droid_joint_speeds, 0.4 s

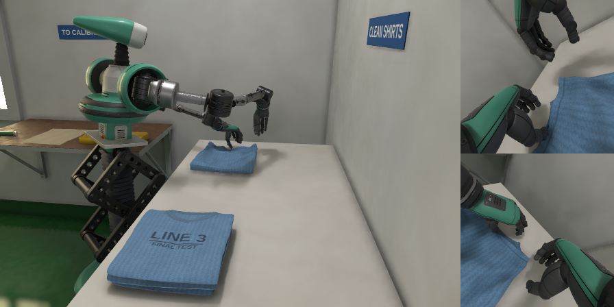R joints 81 41 -73 63 93 -69 -38, 616 -236 117, -10 -14 -98, 55 81 -17, 43, tips 15 18 125, 21 76 125, 4 76 126, -13 77 121, -28 79 109. L joints 68 3 -89 75 9 -73 87, 569 -113 37, 29 0 -96, -96 -1 -29, 44, tips 15 -18 124, 21 -76 125, 4 -77 125, -13 -77 121, -28 -78 109. Torso joints 264. Base. Camera -531 -1499 589, 58 75 -32, 79 -61 0

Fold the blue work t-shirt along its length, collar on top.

[0.00, 0.00, 0.00, 0.00, 0.00, 0.00, 0.00, 0.55, 0.000, 0.000, 0.000, 0.000, 0.000, 0.000, 0.000, 0.000, 0.000, 0.000, 0.000, 0.000, 0.000, 0.000, 0.000, 0.07, 0.12, 0.00, 0.15, 0.07, -0.04, -0.01, 0.55, 0.000, 0.000, 0.000, 0.000, 0.000, 0.000, 0.000, 0.000, 0.000, 0.000, 0.000, 0.000, 0.000, 0.000, 0.000, 0.001, 0.000, 0.000, 0.000]
